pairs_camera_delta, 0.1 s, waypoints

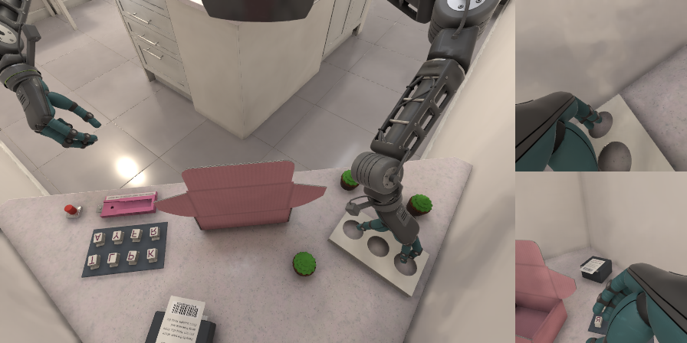R -369 -90 558, 62 38 69, 11 83 -55, 30, tips 15 24 124, 24 69 125, 7 69 125, -10 40 66. L 309 173 622, 0 55 83, -78 -52 35, 96, tips 15 13 123, 24 -106 124, 7 -106 125, -10 -40 66. Base. Camera 666, 0 -55 -83

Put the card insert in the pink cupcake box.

R: position x=+0 y=+1 z=+0 grip=+1 thumb thumb_x=+0 thumb_y=+0 thumb_z=+0 middle middle_x=+0 middle_y=+1 middle_z=+0 ring ring_x=+0 ring_y=+0 ring_z=+0 | L: position x=+0 y=+4 z=+7 rotation rx=-0.1 ry=+1.0 rz=+0.9 thumb thumb_x=+0 thumb_y=+0 thumb_z=+0 index index_x=+0 index_y=+0 index_z=+0 middle middle_x=+0 middle_y=+0 middle_z=+0 ring ring_x=+0 ring_y=+0 ring_z=+0 | base forward=+0 left=+0 turn_left=+0.0
